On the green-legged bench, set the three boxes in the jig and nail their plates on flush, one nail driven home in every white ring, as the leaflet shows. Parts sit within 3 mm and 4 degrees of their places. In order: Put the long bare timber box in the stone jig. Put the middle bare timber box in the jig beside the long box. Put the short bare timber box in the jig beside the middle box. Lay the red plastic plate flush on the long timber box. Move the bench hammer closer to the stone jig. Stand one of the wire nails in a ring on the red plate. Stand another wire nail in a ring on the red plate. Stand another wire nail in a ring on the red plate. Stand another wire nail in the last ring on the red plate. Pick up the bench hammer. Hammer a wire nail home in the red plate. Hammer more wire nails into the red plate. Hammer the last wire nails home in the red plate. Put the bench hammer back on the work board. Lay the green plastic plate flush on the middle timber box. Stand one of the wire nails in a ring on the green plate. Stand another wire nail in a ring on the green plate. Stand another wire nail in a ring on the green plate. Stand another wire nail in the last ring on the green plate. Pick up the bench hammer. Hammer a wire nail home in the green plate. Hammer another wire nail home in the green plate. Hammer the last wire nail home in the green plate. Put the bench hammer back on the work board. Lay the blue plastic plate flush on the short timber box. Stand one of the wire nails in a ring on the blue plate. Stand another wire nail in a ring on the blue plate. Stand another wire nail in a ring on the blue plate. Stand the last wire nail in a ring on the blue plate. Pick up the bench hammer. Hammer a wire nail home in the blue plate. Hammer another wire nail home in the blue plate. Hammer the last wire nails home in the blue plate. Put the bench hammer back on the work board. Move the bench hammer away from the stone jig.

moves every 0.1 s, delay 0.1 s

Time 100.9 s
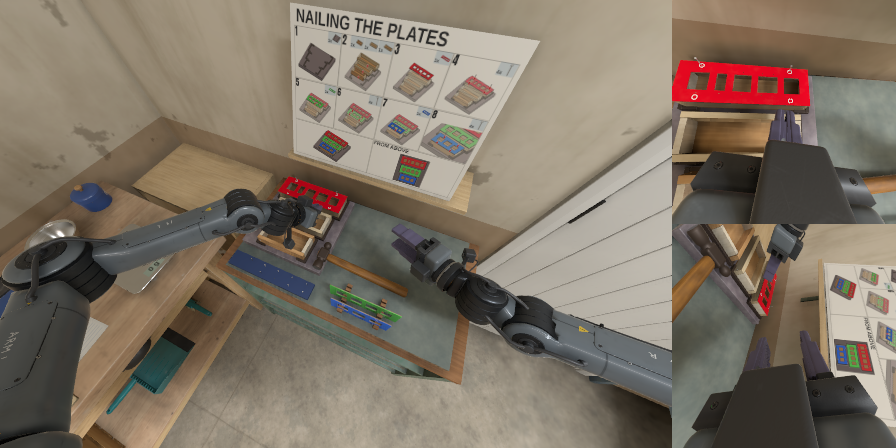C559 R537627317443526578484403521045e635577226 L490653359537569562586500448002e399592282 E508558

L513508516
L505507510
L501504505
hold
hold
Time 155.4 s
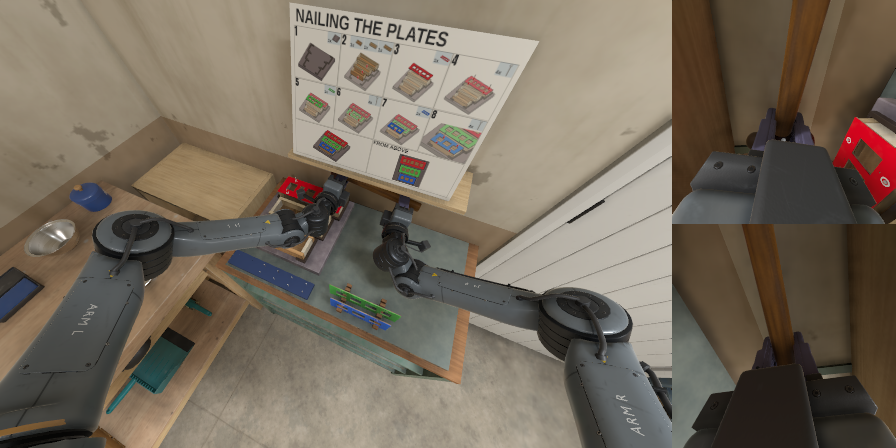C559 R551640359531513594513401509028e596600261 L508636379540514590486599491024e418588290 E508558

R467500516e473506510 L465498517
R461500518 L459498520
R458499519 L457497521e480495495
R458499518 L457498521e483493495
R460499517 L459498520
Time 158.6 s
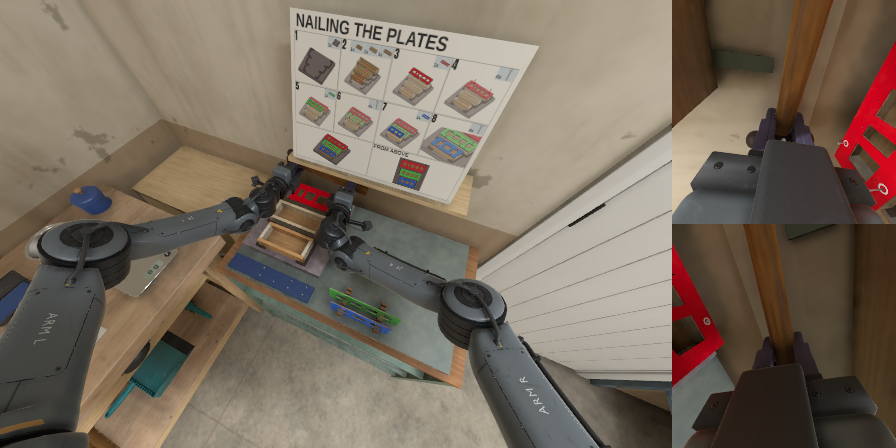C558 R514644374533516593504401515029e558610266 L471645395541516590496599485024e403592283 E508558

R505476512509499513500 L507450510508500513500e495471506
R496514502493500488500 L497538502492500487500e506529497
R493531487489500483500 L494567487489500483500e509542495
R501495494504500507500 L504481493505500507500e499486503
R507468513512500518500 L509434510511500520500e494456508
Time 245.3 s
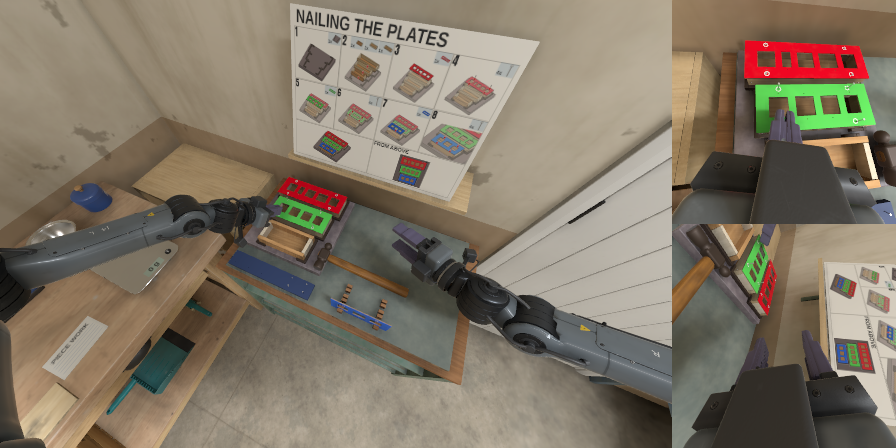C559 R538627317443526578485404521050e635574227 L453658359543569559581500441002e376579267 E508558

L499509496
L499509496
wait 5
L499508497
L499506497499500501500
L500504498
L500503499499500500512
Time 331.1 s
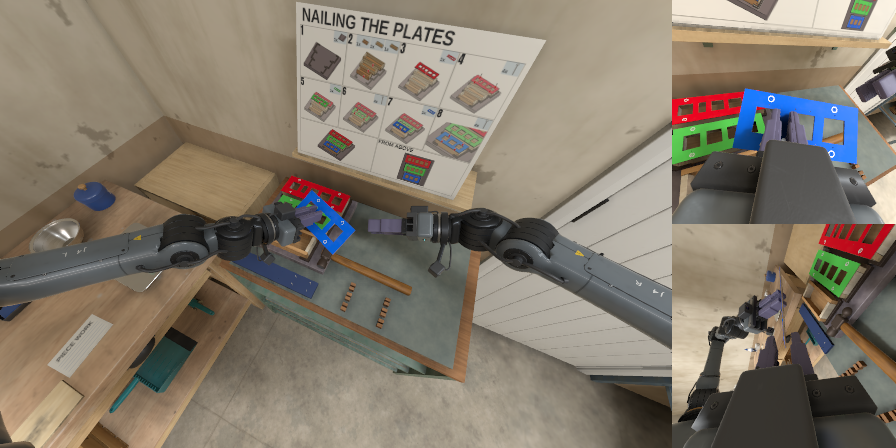C559 R522617317408532521538583541024e628575239 L487626333568544559567496426013e371576263 E508558

R505505500515497490500e502490499 L471525504492490508500
R505503500515497490500 L468528504491489508500
R505504500514496490500 L468529504490488508500
R505505500514496490500 L468530504490488508500e500495502
R505504500515497490500 L468529503491488509500
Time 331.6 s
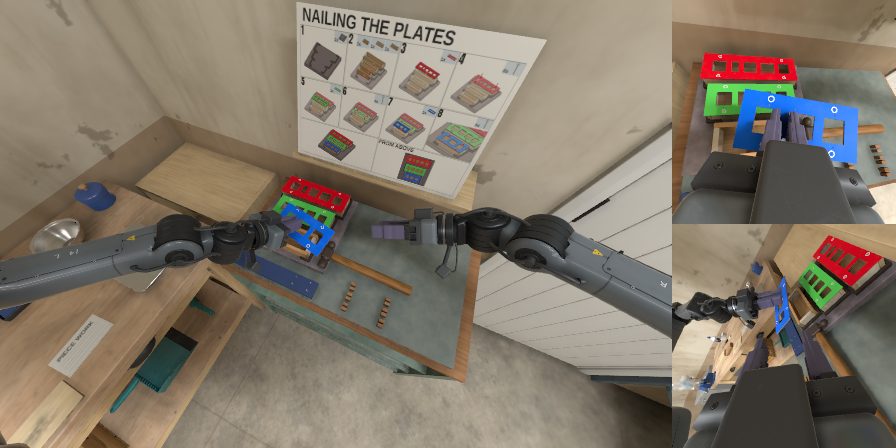C559 R524619317412542525547562562050e629571238 L472640335549561562580495441013e370576262 E508558

R505503500515497490500 L468529503491488509500
R505504500515497490500 L470529505491488508500
R505503501515497490500 L481528510493491506500
R505503501515497490500 L492525515496495504500
R505503501515496490500 L500517513
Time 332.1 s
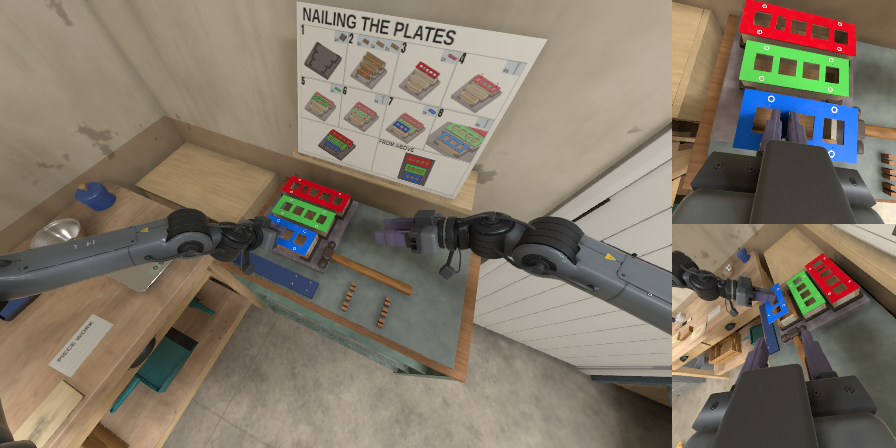C559 R527621317420550534552528581050e630567236 L457657339527576559591499458013e374576267 E508558

R505503500514496490500e502492497 L503509508
R505503500514497491500 L502504504
R505503501515497491500
R505503501515497490500
R505503500515497490500
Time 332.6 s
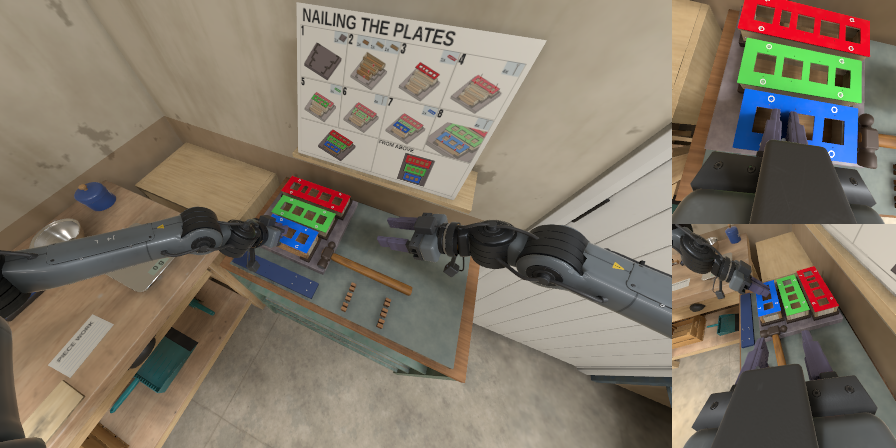C559 R530623317427553544548494587050e631565234 L458660342527576559591500459013e376578268 E508558

R505503501515497490500
R505503501515496490500
R505502501515496490500e502498496
R505502500515497491500e502497496
R506502501515497491500e503501495
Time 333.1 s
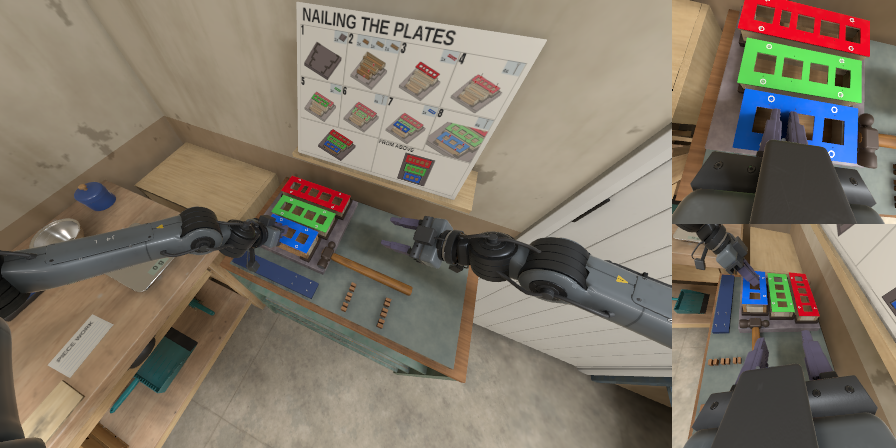C559 R533624318433552553539463585050e632565232 L458659342527576559591500459013e376578268 E508558

R506503501515497490500
R504502500515497490500
R504501500514497490500
R505502501514497490500
R505502501515497491500
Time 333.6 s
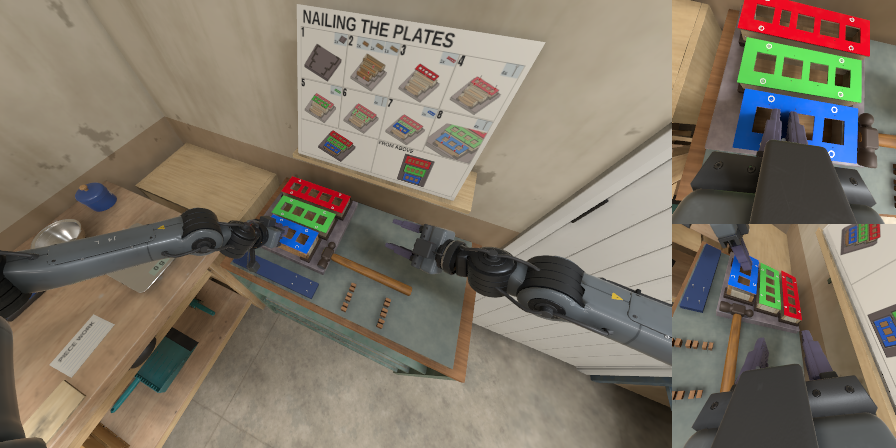C559 R536626318439547564523432570050e634568229 L458660342527576559591500459013e376578268 E508558

R505502500515496491500
R505502500515496490500
R505501501515497490500
R504501500515497491500e501506496
R504501500515497491500e501505498
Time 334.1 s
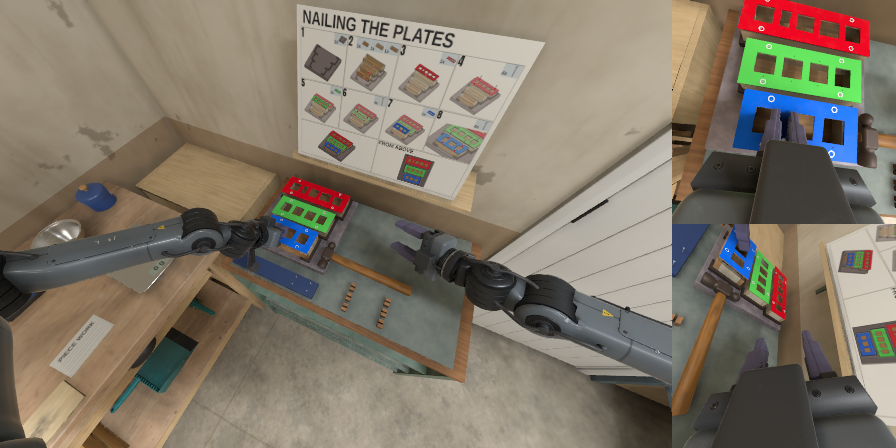C559 R538627318442537573504412548050e635571226 L458660342527576559591500459012e376578268 E508558

R504501500515497490500e500506498
R504501501514497491500e501507497
R504501501512497493500e500506499
R503501500510498494500e501506497
R502500500508498495500
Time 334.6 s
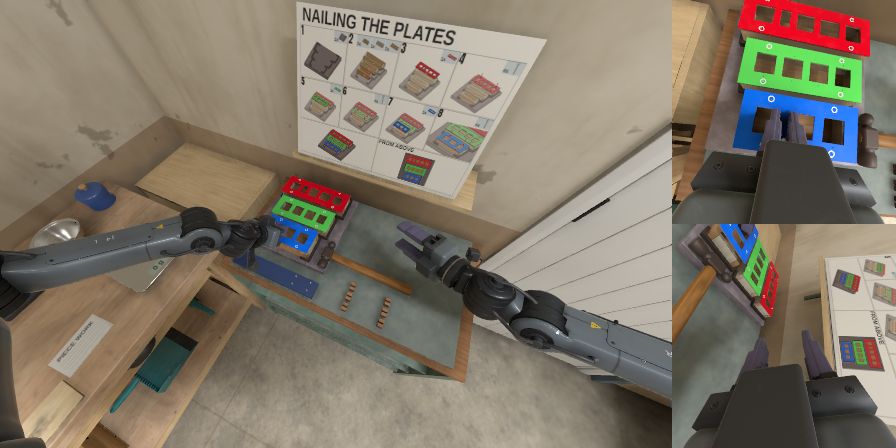C559 R541627318443528578488404525050e636575225 L458660342527576559591500459012e376578268 E508558

R501501500504499497500
hold
hold
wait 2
L499504500
L498508500499499500500
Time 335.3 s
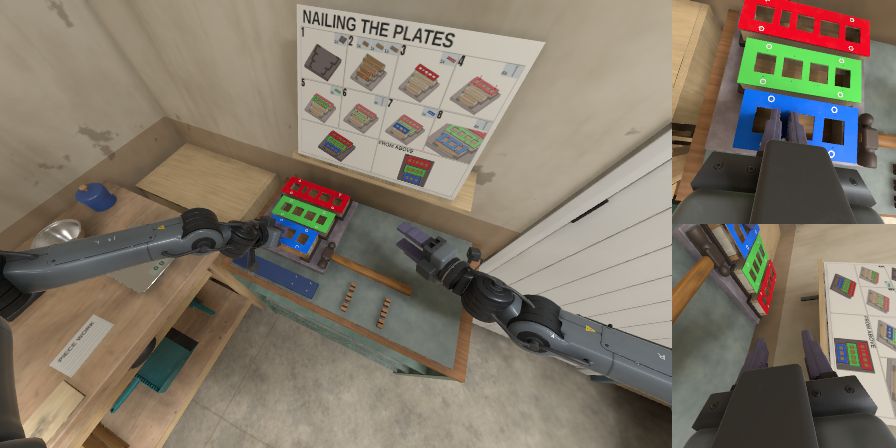C559 R541627318443526578485404521050e636575225 L458660342527576559591500459012e376578268 E508558

L499509499
L500507500
L500504500
hold
hold
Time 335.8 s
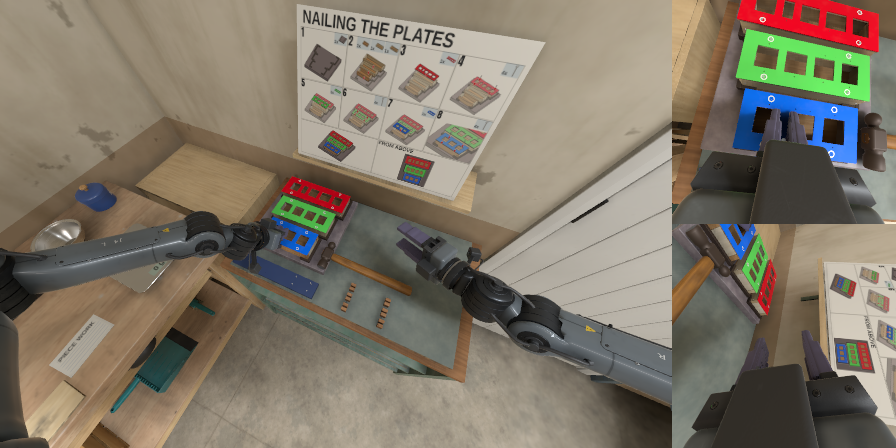C559 R541627318443526578485404521050e636575225 L458664342526577558591499459012e377580269 E508558

L500501499
L500501499500500500513
hold
hold
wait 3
R500500500 L500498500
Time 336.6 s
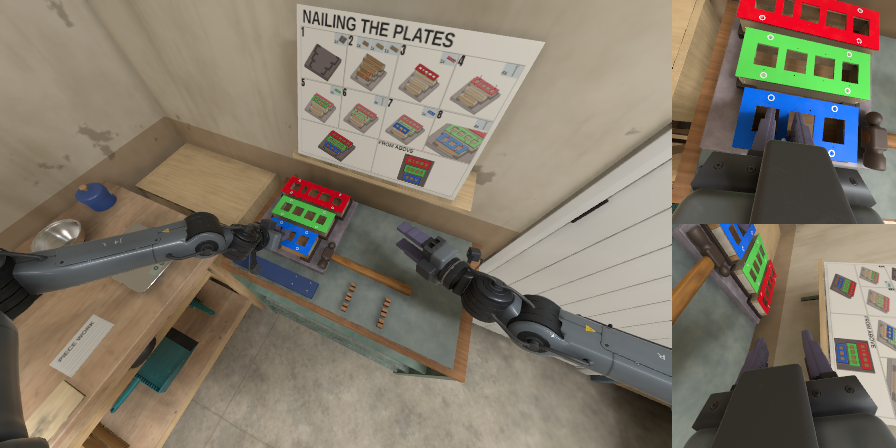C559 R541628318443526578485404522050e636575225 L458664341526577558591499459025e377580269 E508558

L500492500
L501485498500501500488
L506478488501504500500
L512475476502508499500
L517481464502512499500e488492488
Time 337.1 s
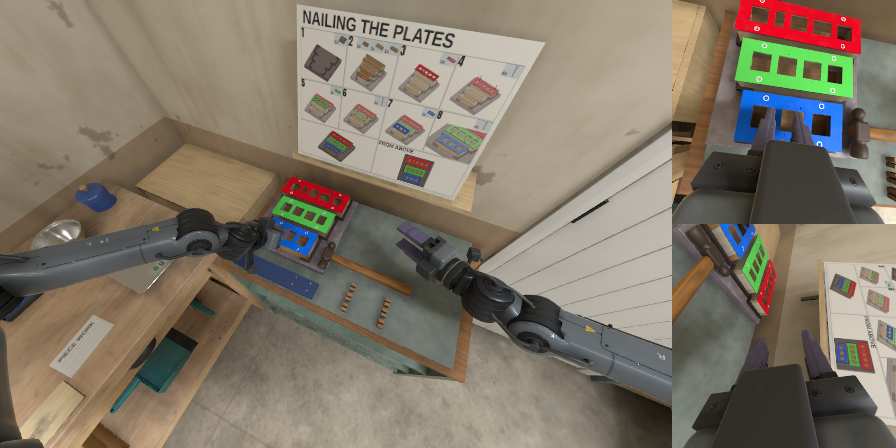C559 R541628318443526578485404521050e636575225 L460656337529576558589500455025e375578267 E508558

L521489456503514498500e488497486
L522493453503515498500e487502485
L520498453503515498500e488504485
L513513459502511498500
L504528466501507499500
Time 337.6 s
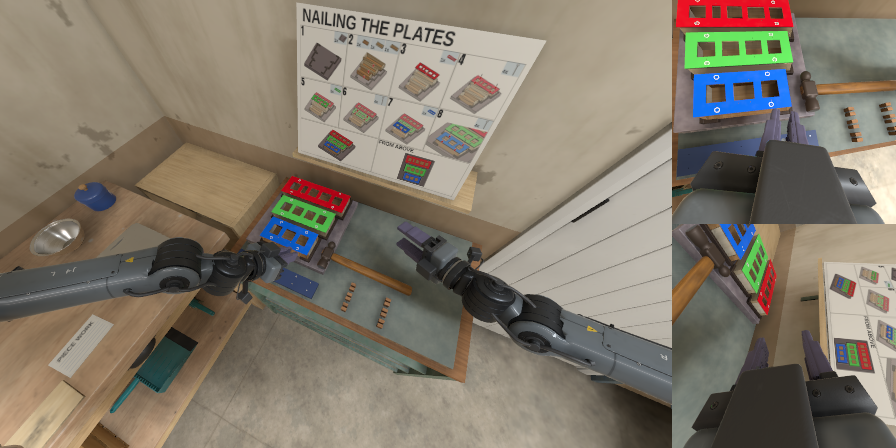C559 R541627318443526578485404521050e636575224 L470652313546572552575500434013e368576260 E508558

L498533476501503499500
L495531484
L495522490
L497513495
L499506498
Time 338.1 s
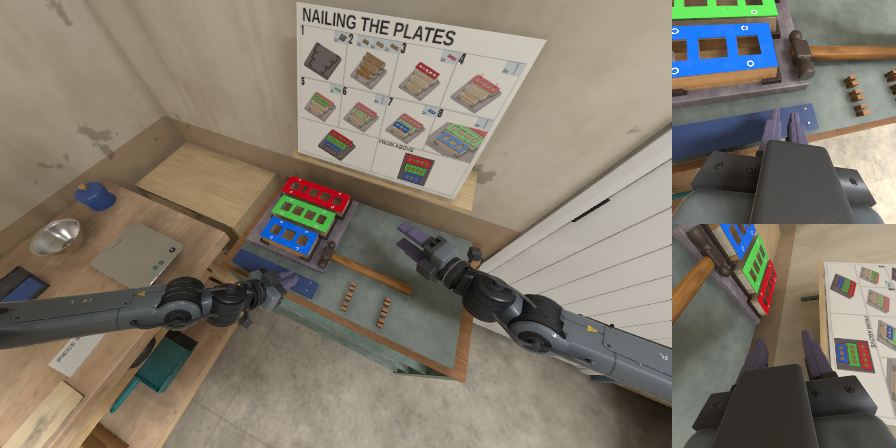C559 R541627318443526578485404522050e636575225 L469667303549571551572500431013e366585254 E508558

hold
L500500500
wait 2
L500504500
L500508500500501500500
L500510500
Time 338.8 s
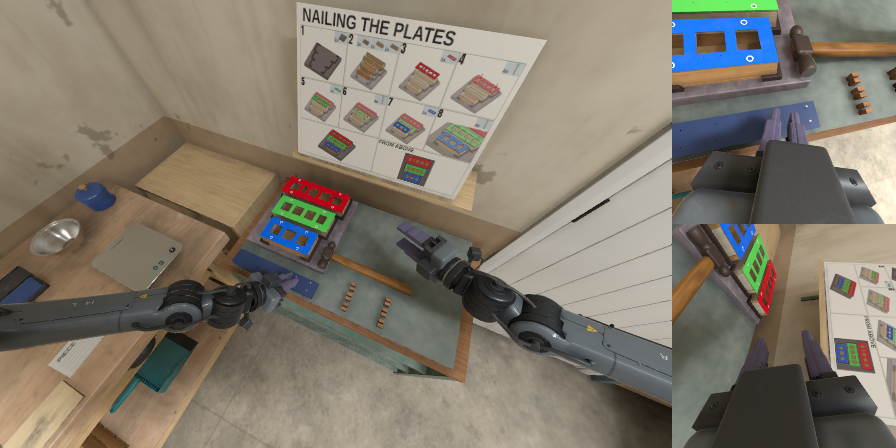C559 R541627318443526578485404521050e636575224 L469669303549571551572500431013e366586254 E508558

L499511500e503502504
L500509500
L500506500
hold
hold
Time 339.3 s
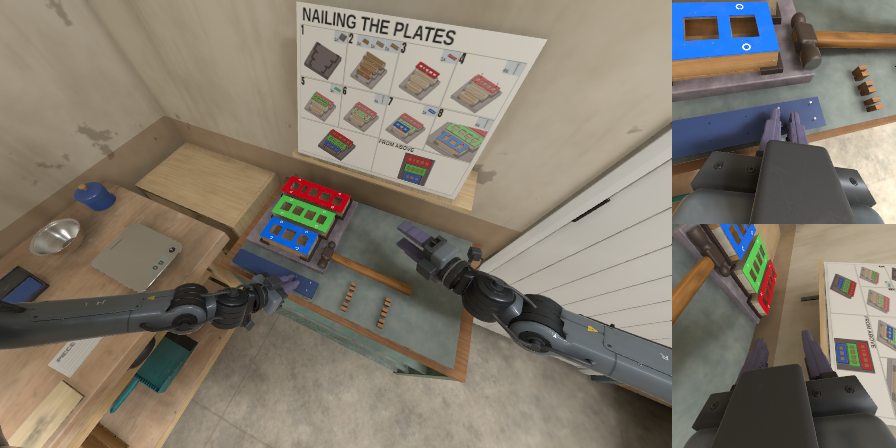C559 R541627318443526578485404522050e636575224 L469673303549571551572500430013e367587256 E508558

L500500500
L500500500500500500486
hold
hold
hold
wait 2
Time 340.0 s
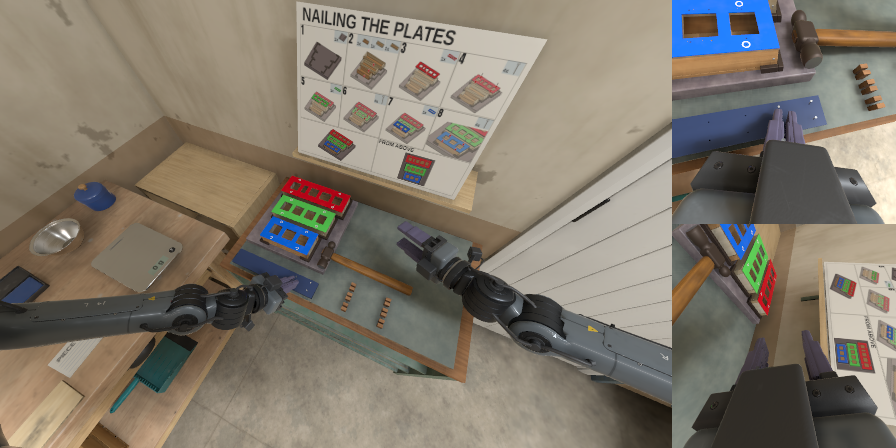C559 R541627318443526578485404521050e636575224 L469673303549571551572500430002e367587256 E508558

hold
hold
L500495500
L500487501
L501478502
L502470504
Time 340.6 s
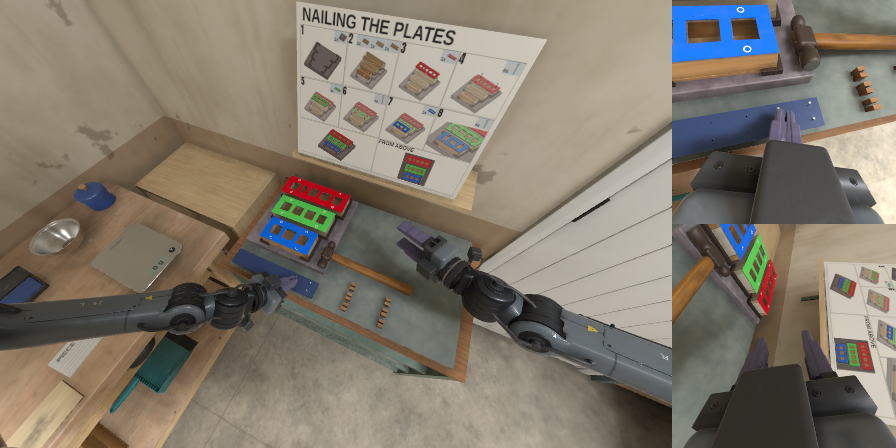C559 R541627318443526578485404521050e636575224 L469669303549571551572500430002e366584255 E508558

L503463511500499500500
L505460520500498500500
L508473535500496500500e511485520
L511489548500495500500e520492529
L512497553501494499500e525498529
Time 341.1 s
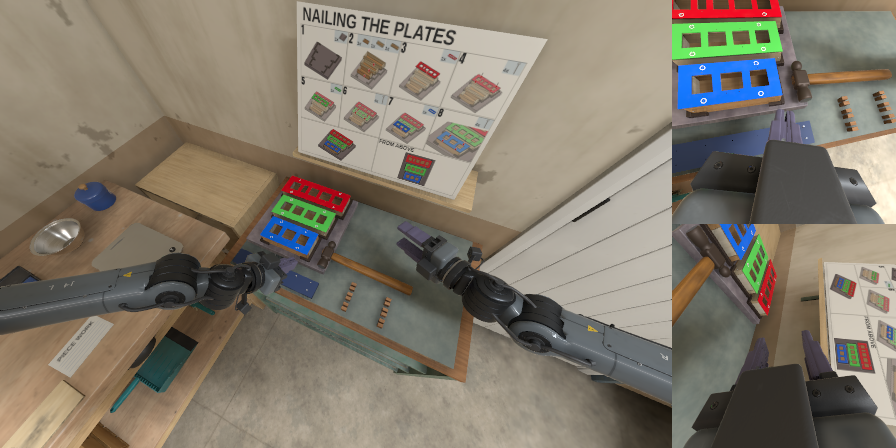C559 R541627318443526578485404521050e636575225 L472653315547571553575500433002e370577262 E508558

L511500551501493499500e525500527
R500500499 L510504544501494500500e524502524
L509507536e521503519
L507508523500498500500
L504508512500499500500
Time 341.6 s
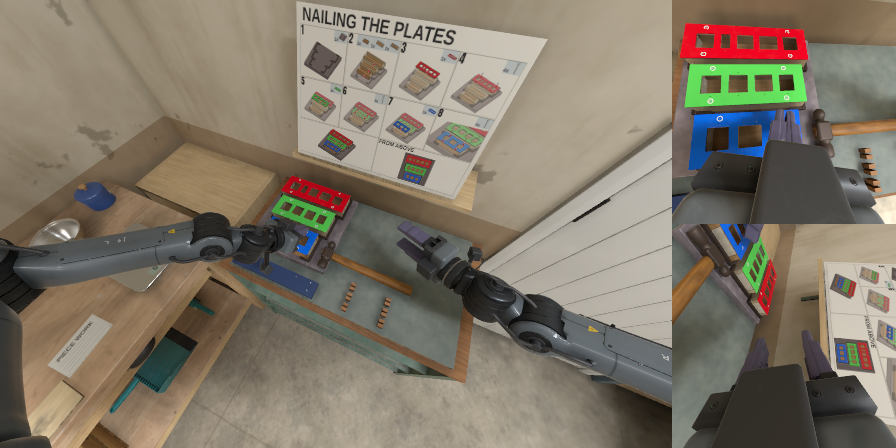C559 R541627318444526578485404521050e636575224 L477654339543570558580500440002e382578273 E508558

L502505505
hold
hold
hold
hold
L499502500
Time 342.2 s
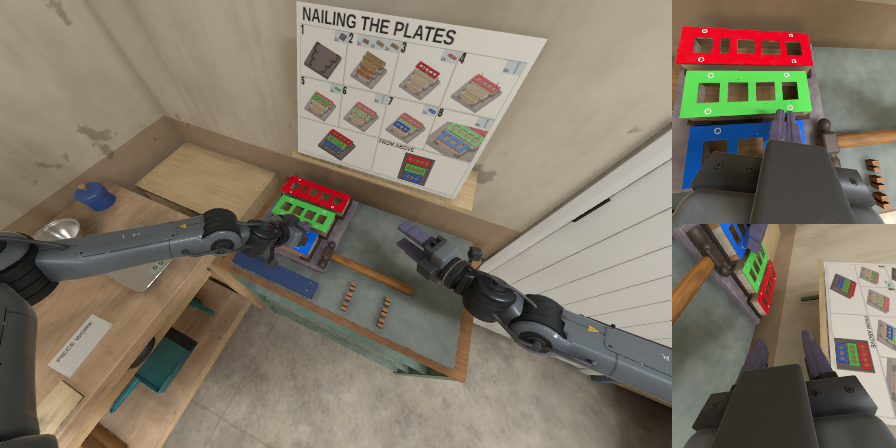C559 R541627318443526578485404521050e636575224 L478656341542570558581500441002e383579274 E508558

L499504500
L499504499
L500503499
L500503499
L500503499
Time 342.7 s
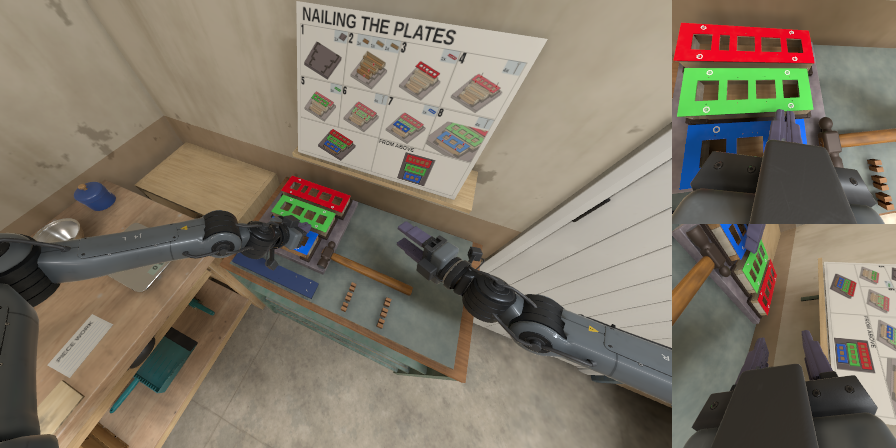C559 R541627318443526578485404521050e636575224 L478657341542570558581500441002e383580274 E508558

L499505498
L499506498499500501500
L499507497
L499508497
L499509497
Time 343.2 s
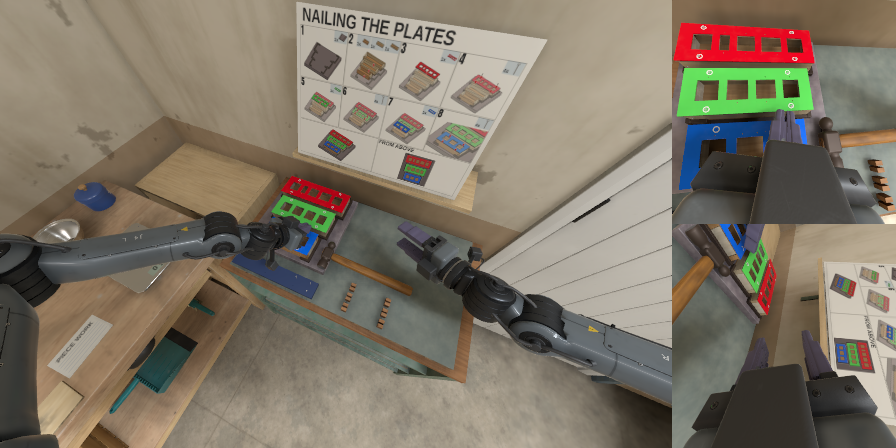C559 R541627318443526578485404521050e636575224 L478658341542569558581500441002e383580274 E508558

L499509497
hold
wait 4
L499507497
L499505498499500501500
L500504499
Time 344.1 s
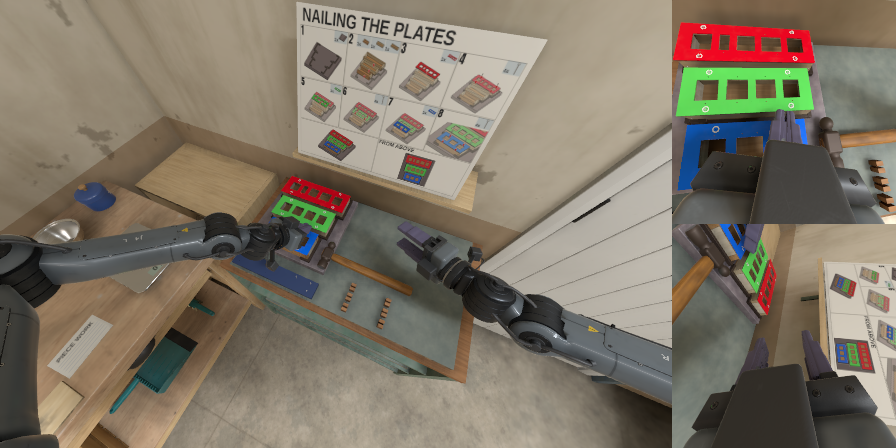C559 R541627318443526578485404521050e636575224 L478658341543569558581500441002e382580273 E508558

L500503499500500500512
hold
hold
hold
hold
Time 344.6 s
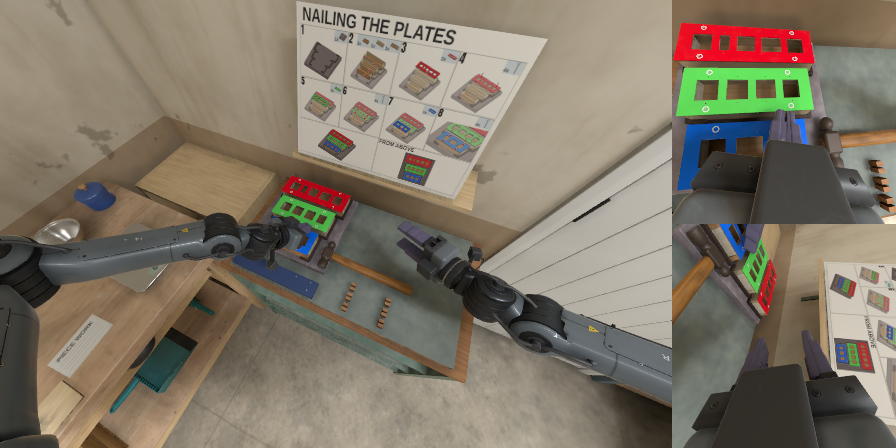C559 R541626318443526578485404521050e636575224 L478658341543569559581500441006e382581274 E508558

L500500500
hold
hold
hold
L500492500
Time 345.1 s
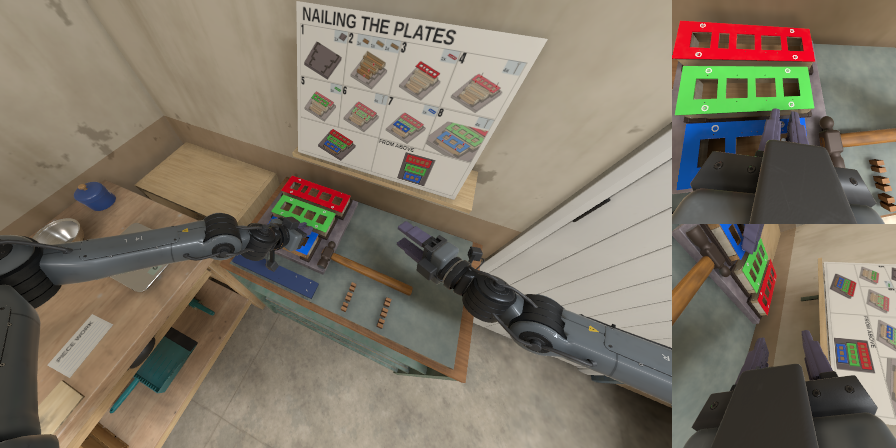C559 R541626318443526578485404521050e636575224 L478658341542569558581500441014e382581274 E508558

L500484498
L498482485499503500500
L496485469499505500500e484491486
L494491456499507501500e479491482
L494498450499508501500e479496479
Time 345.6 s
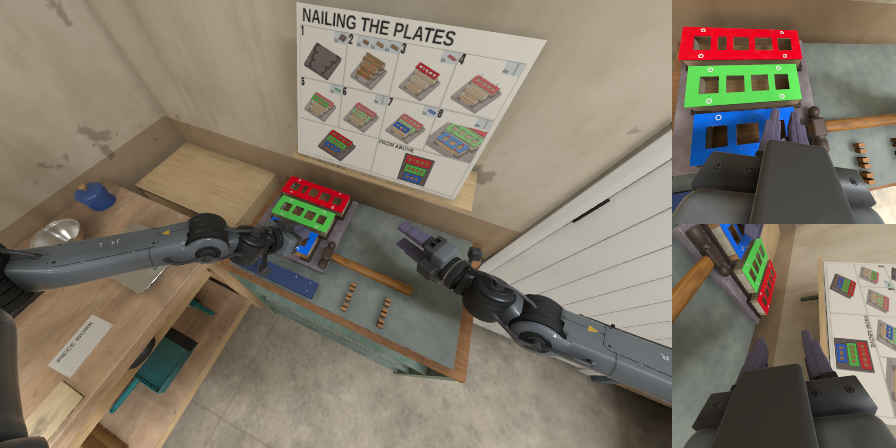C559 R541627318443526578485404521050e636575224 L476651329546570555576500436014e376576268 E508558

L493512454499506500500
L492527461499504500500
L492533472
L493533482500501500500
L495525490
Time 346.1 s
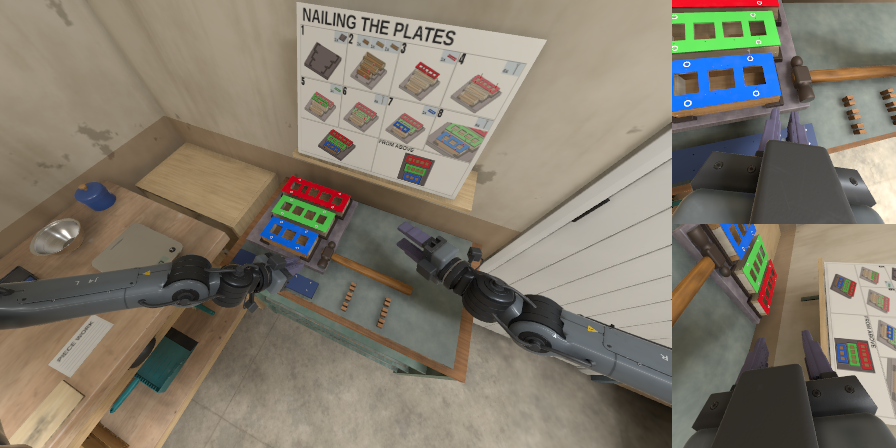C559 R541627318443526578485404522050e636575224 L472664310549571551572500431014e369583259 E508558

L497515494
L498507497
hold
hold
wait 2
L501506501
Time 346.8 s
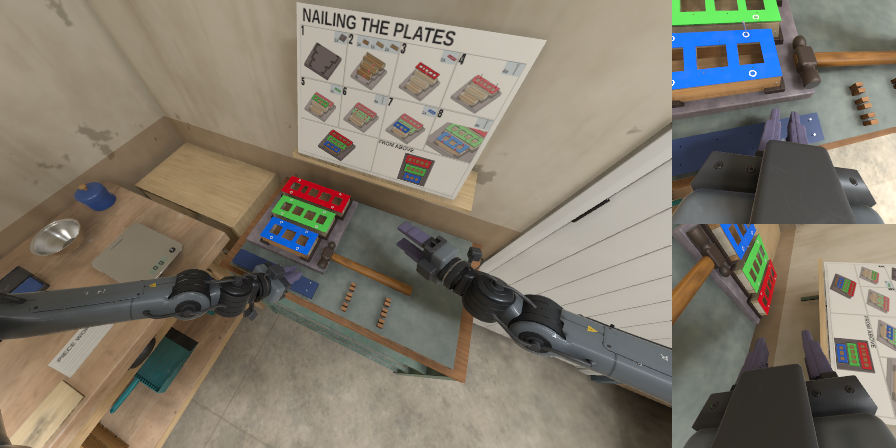C559 R541627318443526578485404521050e636575224 L471668308549571551572500431014e368585258 E508558

L501512501e504503505
L501513500
L500510500
L499507499
hold
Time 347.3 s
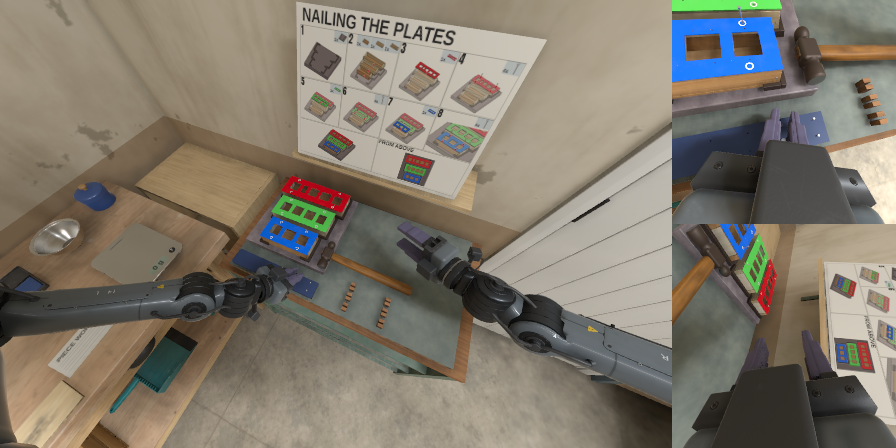C559 R541627318443526578485404522050e636575224 L472673308549571551572500430014e370587260 E508558

L500500501
L500499501500500500486
hold
L500500500
hold
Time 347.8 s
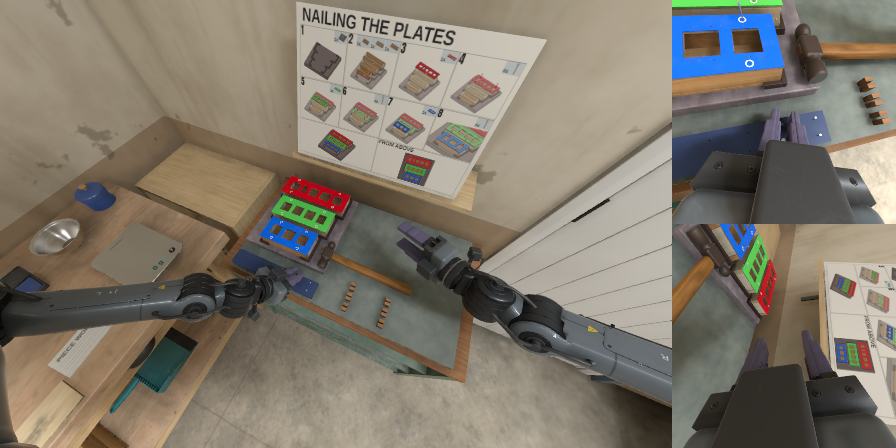C559 R541627318443526578485404521050e636575224 L472673308549571551572500430005e370587260 E508558

hold
hold
L500495500
L500488500
L501481501
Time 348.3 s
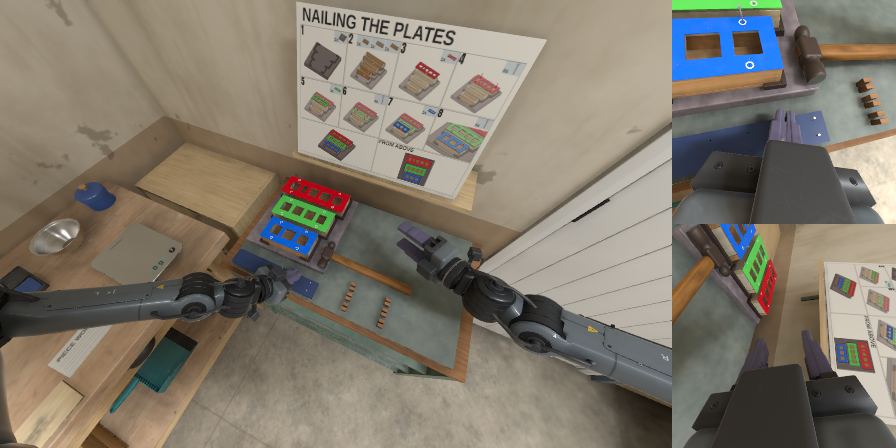C559 R541627318443526578485404522050e636575224 L472670308549571551572500430002e369586259 E508558

L501474503
L500464509
L498460514500499500500e498479500
L491470527501497500500
L483485540501496500500
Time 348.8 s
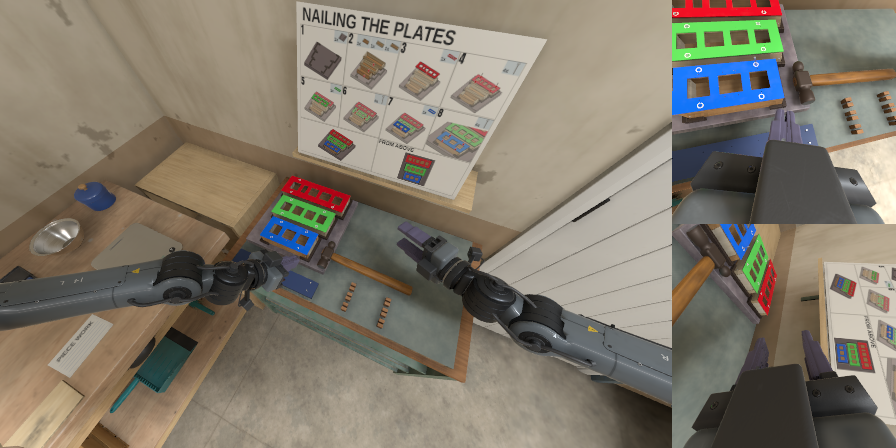C559 R541627318443526578485404521050e636575224 L470653316548570552573500432002e367577258 E508558

L479495545500495499500
L478499545500495499500
L478500546501495499500e504497506
L479501545501495500500
L485504539501496500500
